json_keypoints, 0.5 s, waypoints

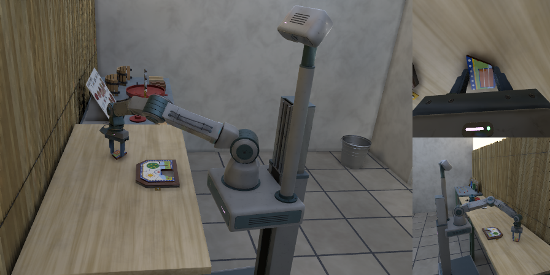R 544 -448 23, 0 0 -100, 76 -65 0, 50. Base. Camera 607 1358 895, -25 -88 -40, -97 25 6
{"arm": {"points": [543.8, -448.2, 143.3, 517.4, -425.4, 23.2, 570.7, -471.5, 23.4]}, "base": [0.0, 0.0, 0.000]}

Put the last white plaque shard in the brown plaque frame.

{"arm": {"points": [472.8, -366.6, 177.0, 479.4, -377.9, 54.2, 525.5, -408.1, 73.4]}, "base": [0.1, 0.0, 0.000]}
